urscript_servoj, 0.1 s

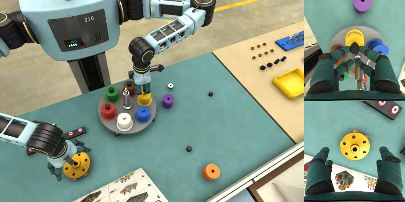R joints 90 47 -99 98 -91 81 116, 491 -200 87, 0 0 -100, -43 90 0, 112, tips 18 -66 131, 19 66 131, -19 66 131, -19 -66 131. L joints 104 54 -102 134 -85 84 70, 337 151 145, 0 1 -100, 99 -17 0, 17, tips 19 17 131, 19 -16 131, -19 -9 128, -19 9 128. Torso joints 729. Base. Camera 751 -51 783, -45 29 -84, 44 89 7
servoj([1.5780, 0.8166, -1.7282, 1.7137, -1.5942, 1.4189, 2.0277]) # right
rq_move(0) # right
set_thumb([0.018, -0.066, 0.131]) # right
set_index([0.019, 0.066, 0.131]) # right
set_middle([-0.019, 0.066, 0.131]) # right
set_ring([-0.019, -0.066, 0.131]) # right
servoj([1.8169, 0.9388, -1.7822, 2.3452, -1.4781, 1.4729, 1.2197]) # left
rq_move(217) # left
set_thumb([0.019, 0.017, 0.131]) # left
set_index([0.019, -0.016, 0.131]) # left
set_middle([-0.019, -0.009, 0.128]) # left
set_ring([-0.019, 0.009, 0.128]) # left
set_torso([0.729])
set_base([0.000, 0.000, 0.0000])

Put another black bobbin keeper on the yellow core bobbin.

rq_move(1) # right
rq_move(250) # left
set_thumb([0.019, 0.012, 0.129]) # left
set_index([0.019, -0.009, 0.128]) # left
set_base([0.000, 0.000, 0.0001])
